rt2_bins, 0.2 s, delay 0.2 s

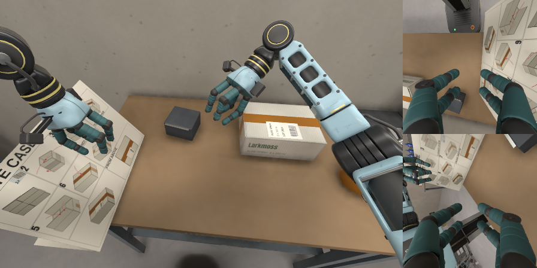R 487 -43 262, -41 61 -67, 38 -56 -74, 26, tips 19 -21 131, 19 21 131, -19 21 131, -19 -21 131. L 398 251 250, -1 -21 -98, 9 97 -21, 35, tips 19 26 131, 19 -26 131, -19 -25 131, -19 26 131. Base. Head 0 49. Camera 131 1 590, 66 0 -75, 0 -100 0

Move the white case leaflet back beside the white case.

0 128 128 128 128 128 128 196 128 128 128 128 128 128 128 128 128 128 128 128 135 158 156 128 128 128 173 128 128 128 128 128 128 128 128 128 128 128 128 128 128 128 128 128
